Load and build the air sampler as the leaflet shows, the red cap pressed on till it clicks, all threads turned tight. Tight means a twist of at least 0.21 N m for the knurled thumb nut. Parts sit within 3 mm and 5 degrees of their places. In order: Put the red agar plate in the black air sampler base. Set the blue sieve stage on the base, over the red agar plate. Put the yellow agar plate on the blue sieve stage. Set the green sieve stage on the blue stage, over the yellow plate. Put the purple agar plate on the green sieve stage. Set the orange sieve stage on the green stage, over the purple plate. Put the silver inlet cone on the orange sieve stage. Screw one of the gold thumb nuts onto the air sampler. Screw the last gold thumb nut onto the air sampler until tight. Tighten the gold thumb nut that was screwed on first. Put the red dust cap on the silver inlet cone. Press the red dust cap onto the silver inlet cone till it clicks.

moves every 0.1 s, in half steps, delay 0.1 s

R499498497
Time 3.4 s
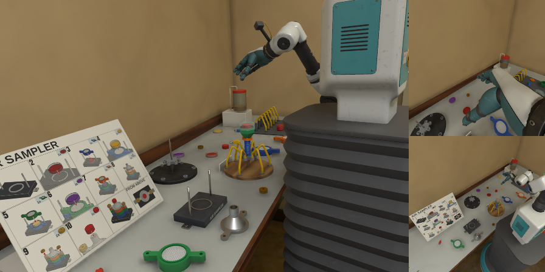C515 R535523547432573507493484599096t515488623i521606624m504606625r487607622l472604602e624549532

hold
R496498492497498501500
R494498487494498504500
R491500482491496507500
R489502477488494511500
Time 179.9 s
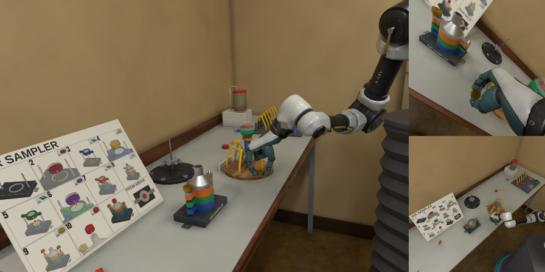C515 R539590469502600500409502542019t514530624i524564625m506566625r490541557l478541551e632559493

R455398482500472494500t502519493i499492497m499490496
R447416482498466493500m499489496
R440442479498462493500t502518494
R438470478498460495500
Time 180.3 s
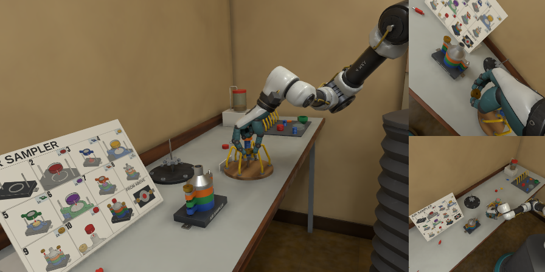C515 R529572467506600500403505523018t514531624i524564625m506566625r490543556l478542551e614544509

R436488478499460497500t502515496i499494499m500491497
R437496480497460501500t501513496i499495499m500492497
R438498483497460503500t502515495i499494498m500491496
R439498487499458504500t502518494i498492498m500490496
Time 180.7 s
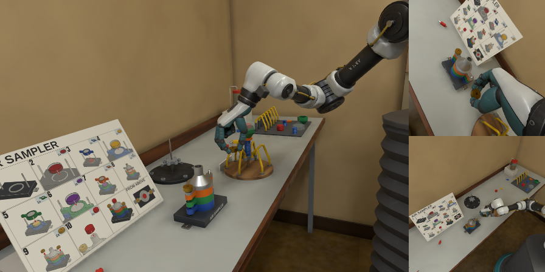C515 R517570463508600500400508495019t514531624i524564625m506566625r490543556l478542551e604543506

R441498488498458506500m500489496
R443498489497460508500t502519494
R450500491497464509500
R460508493499470510500
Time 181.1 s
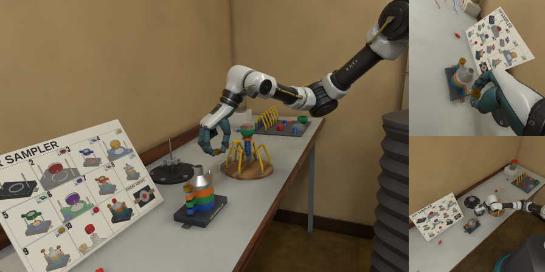C515 R505570461504600501406504468019t514531624i523564625m507566625r490543556l478542551e597545501

R472516495499480508500
R486520497499490504500
R496518499499496502500t501515496i499493498m499491497
R501514498t501512496i499495498m499492497
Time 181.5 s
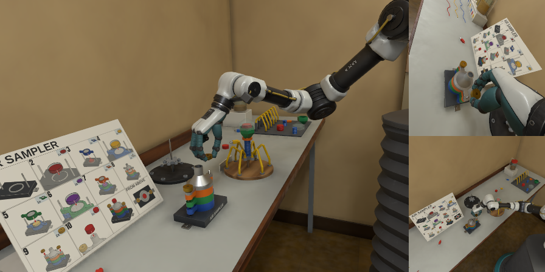C515 R499574461500600500410500456019t514531624i523564625m507566625r490543556l478542551e594546497

hold
hold
R503496499
hold
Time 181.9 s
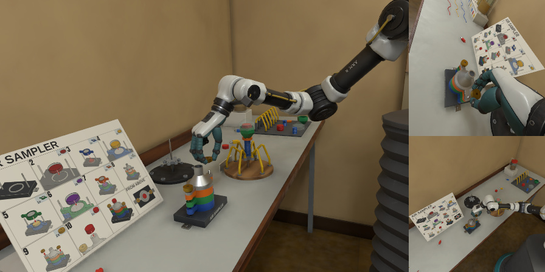C515 R499575461500600500410500456019t514530624i523564625m506566625r490543556l478542551e594547496

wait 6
R503496499
hold
hold
hold
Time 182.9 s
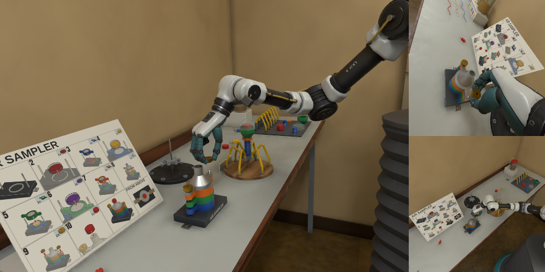C515 R500575461500600500410500456019t514530624i523564625m506566625r490543556l478542551e595547497

R503506499
R503514499502500501500
R503520499
R503520499501500503500
R503518499
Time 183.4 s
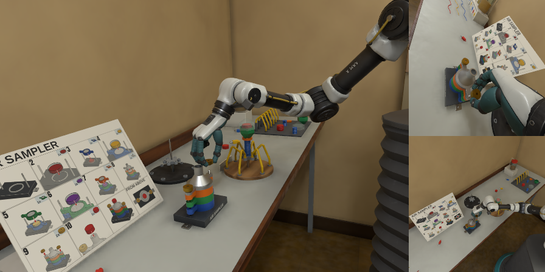C515 R500578461500600501410500456019t514530624i523564625m506566625r490543556l478542551e595548496

R503514499
R503510499
R503508499
hold
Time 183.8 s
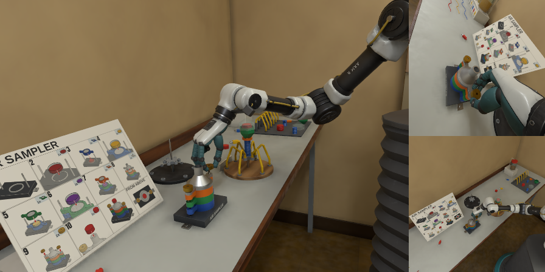C515 R500582461499600501410499456019t514530624i523564625m506566625r490543556l478542551e597550495

Rt501515496i500495499m500491497
R501502498t501517495i500494499
Rt502519494i499493498m500489496
hold
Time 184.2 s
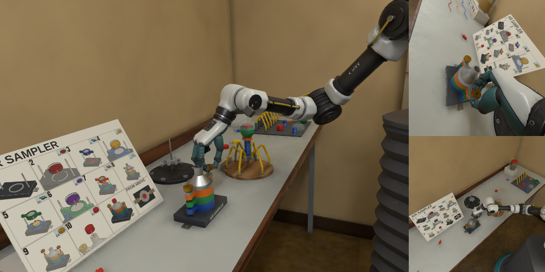C515 R500582461498600501410499456019t514530624i524563625m506565625r490543556l478542551e597550495

R503498499
R503490497
R501480496
R501466498t501513496i500497499m499492497
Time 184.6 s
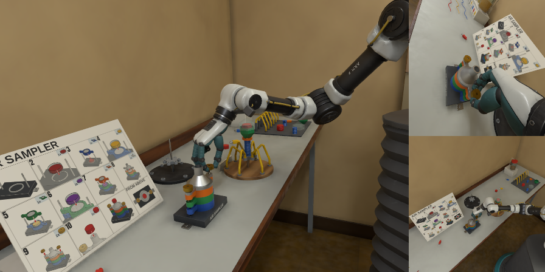C515 R500582461499600501410499456019t514530624i523563625m507565625r490543556l478542551e597550495

R501462498
R503468499t501513497
R501480496i499496499
R501492498
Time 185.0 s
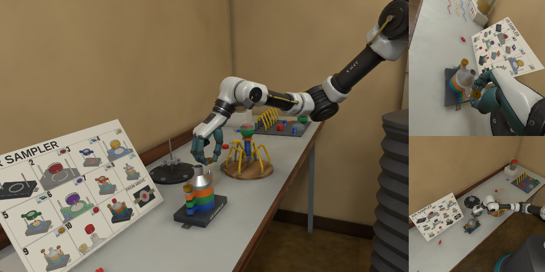C515 R500576461499600501410499456019t514530624i524564625m506566625r490543556l478542551e595547497

R501498498
hold
R503498499
hold
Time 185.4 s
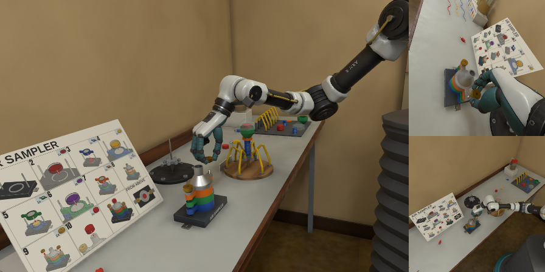C515 R500576461499600501410499456019t514530624i524564625m506565625r490543556l478542551e595547497

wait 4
R501506498501500498500
R499514497501500496500
R499520497
R499520497501498498500
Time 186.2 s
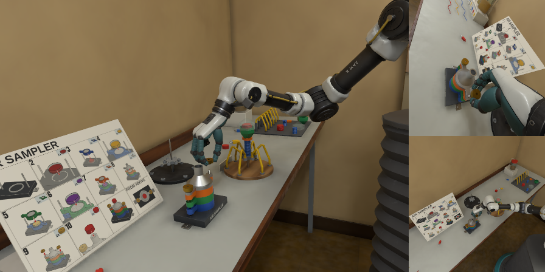C515 R500577461500600501410501456019t514530624i524564625m506565625r490543556l478542551e595548496

R498518499
R501512498
R503510499
R503508499
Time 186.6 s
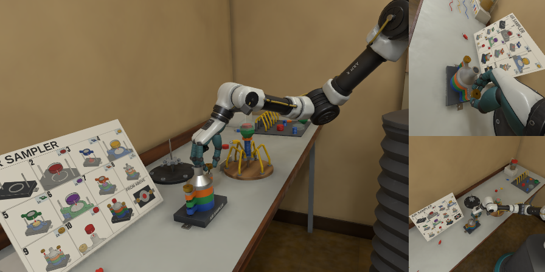C515 R499581461501600501411501455019t514530624i524564625m506565625r490543556l478542551e595550493

hold
R501498498
hold
hold
R503500499
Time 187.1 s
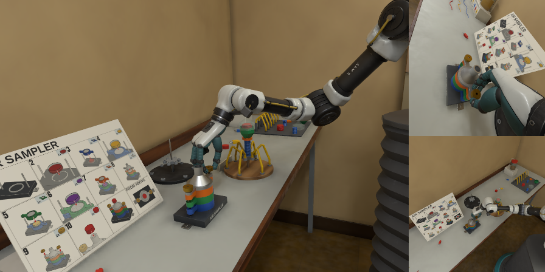C515 R499583461501600501411502455019t514530624i524564625m506565625r490543556l478542551e595550493

R503502499
R503504499
R501502498500508500500
R501498498499538502500
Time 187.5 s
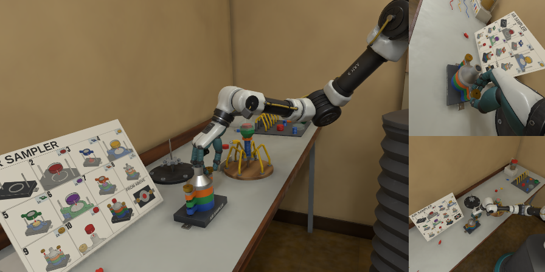C515 R499584461501600501411501455019t514530624i524564625m506565625r490543556l478542551e596551493

R500494500499574502500t501514496
R500494500499598502500t501516495i499494499m500491497
R500496500499608502500t501514496i499495499m500492497
R500496500502612501500t500513496i499496499
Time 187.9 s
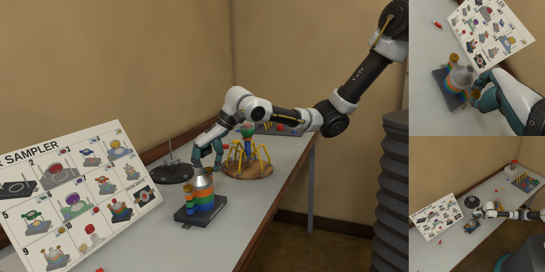C515 R499584461500600499400501505019t514530624i524564625m506566625r490543556l478542551e598557483

R500496500502608501500t500510497m500494498
R503496499502576501500t500504499i500499499m500498499
R502496501502542501500t500499500i500501500m500501500
R497496508t501497500i500503500m500503500
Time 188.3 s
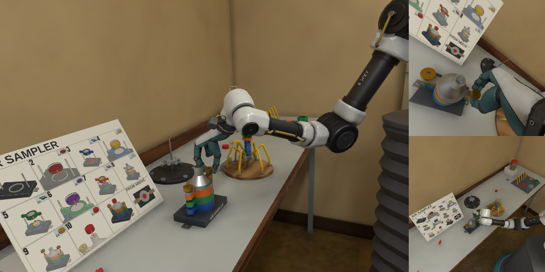C515 R499584461500600499422500562020t513530624i524564625m506567625r490543556l478542551e594562461

R490498511t501496500i500504500m500504500
R476498502i500504500m500503500
R466498495m499500500
R461496501m500499500
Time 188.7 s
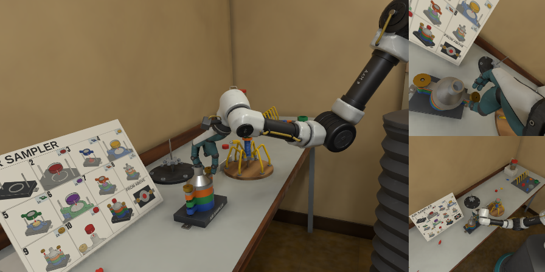C515 R496584462500600500424500565034t514520625i524568625m506570625r490543556l478542551e591561459

R464496517t501507499m500499500
R480496533t500509498
R498496542t497510498
R523496538t495508498
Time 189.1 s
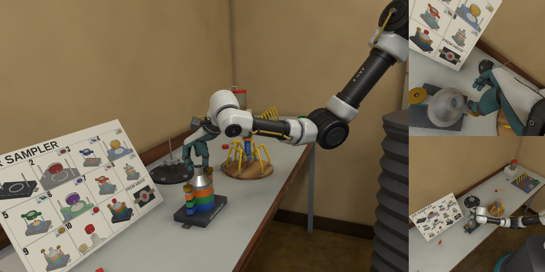C515 R490584465500600499424500565030t519524624i524569625m506569625r490543556l478542551e586558459

R538496524t493504499
R545498499t493499500
R539498478t495496501
R519498462t499493502r500499502l500499501
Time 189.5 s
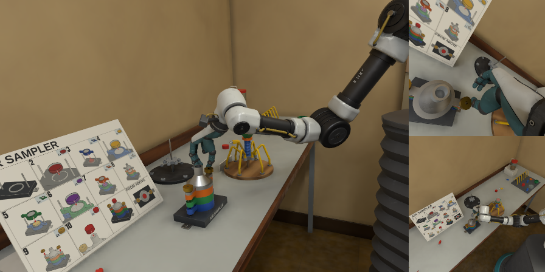C515 R496584469500600500424500565021t512533622i524569625m506569625r490543556l478542551e591560466

R502498458t502491502
R479496463t505493502
R466496476500500500500t508496501l500500501
R459496496t509500501
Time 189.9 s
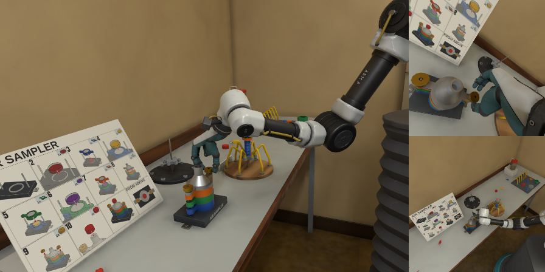C515 R496584462500600500424500565034t509520624i524569625m506569625r490542558l478541552e591561460

R464496519t507504500
R479496535t504507499l501500500
R501496540t500507499
R522496535t497507499
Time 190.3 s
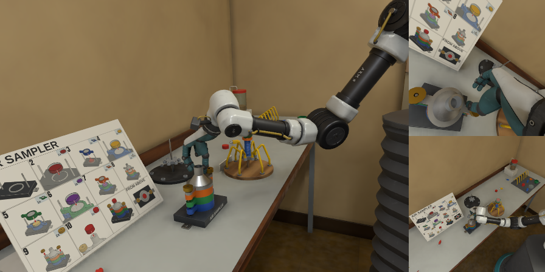C515 R490584465500600500424500565034t521520625i524569625m506569625r490542558l478541553e586558459

R538496524t494504499
R546498503t492499500
R543500481t490493501
R526502462t491489502
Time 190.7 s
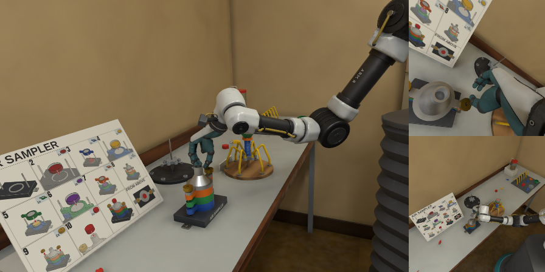C515 R496584469500600500424500565018t517536622i524569625m506569625r490542558l478541552e590560466

R506502453t495486503
R482500460t500486503
R465498473t505491502
R459498496t507497501
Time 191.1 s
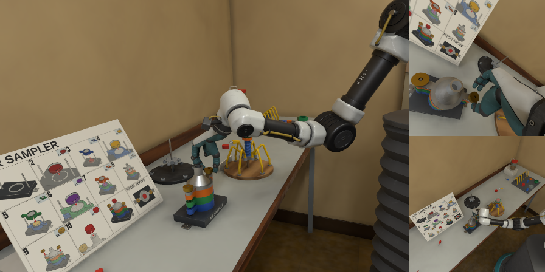C515 R496584462500600500424500565035t507519624i524569625m506569625r490542558l478541552e591561460

R464496517t507503500
R482496534t505506500
R501496540t502510499
R523496538t498512499
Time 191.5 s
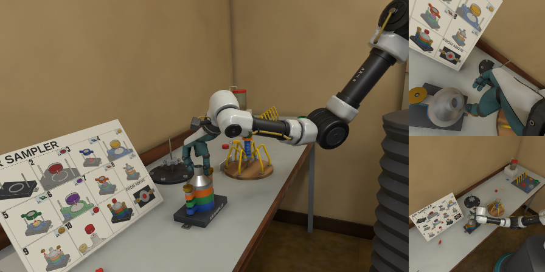C515 R490584465500600499424500565039t520515625i524569625m506569625r490542558l478541552e586558459

R540496526t494511498
R546498507t490506499
R546502484t489496501
R528502463t488491502
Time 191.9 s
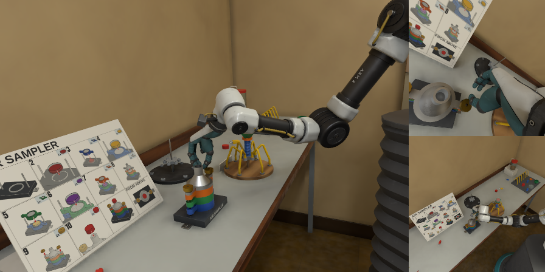C515 R495584469499600500425500566017t520537621i524569625m506569625r490542558l478541552e590560466

R512502453t491486503
R504502459t495483503
R505500472t502485503
R507498486t506491502
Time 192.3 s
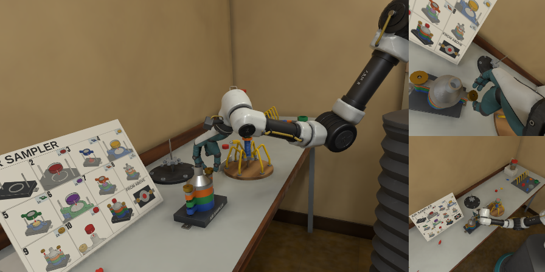C515 R498584462500600500424500565030t507524623i524569625m506569625r490542558l478541552e592562461

R508496494t506500501r500500502l500499502
Rt506504500i500501500r500498503l500499504
Rr501497504l500499503
Rm500501500r500498504
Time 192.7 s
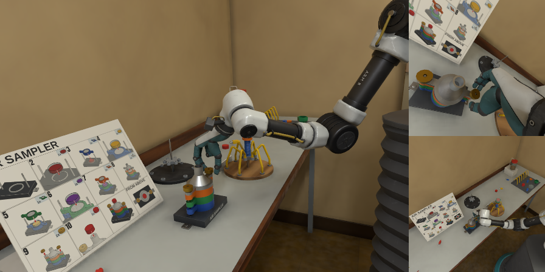C515 R499584461500600500424500565032t514522625i524569625m506569625r490541560l478540555e593562459

Rr500500502l501500502
Rr500500502l500500503
R497498501r500500502l501500502
R494498506r500500502l500500502
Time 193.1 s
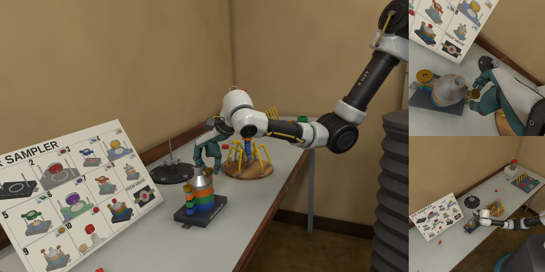C515 R499584461500600500424500565032t515523624i524570625m506570625r490539564l478539558e593562459

R484496505
R472496497r500501501
R463496496t501502500r500501501
R463496510t501505499
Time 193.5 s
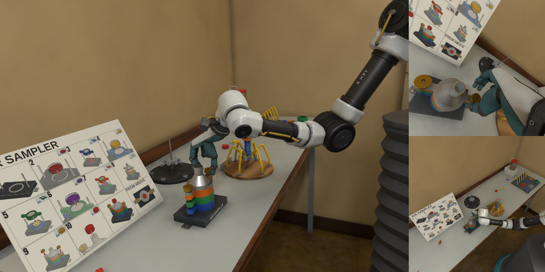C515 R495585462500600500424500565036t514519625i524570625m506570625r490540565l478539559e590561459

R474496527t501507499
R491496539t500508499
R512496538t497508499
R531496532t494506499
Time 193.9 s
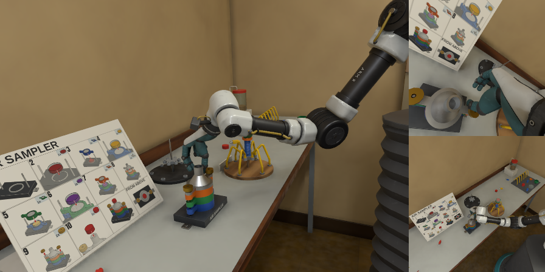C515 R490584466500600500424500565030t521525624i524570625m506570625r490540566l478539559e586558460

R544498513t492501500
R546500490t492496500
R534500469t495493501
R515500457t498490502
